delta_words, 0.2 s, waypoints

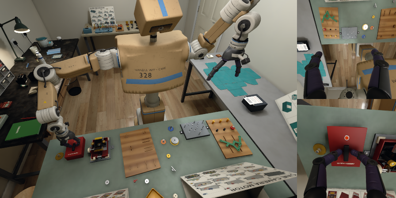R -476 826 412, 0 100 0, 98 0 21, 21, tips 0 -20 146, 0 18 147. L 358 410 557, 0 100 0, -98 0 -20, 126, tips 0 75 146, 0 -74 147. Base. Camera 888, -1 71 70, 100 1 0

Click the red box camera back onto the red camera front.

R right 0 close 9t500505500i500495500 L right 0 tipaway 0 B500500500
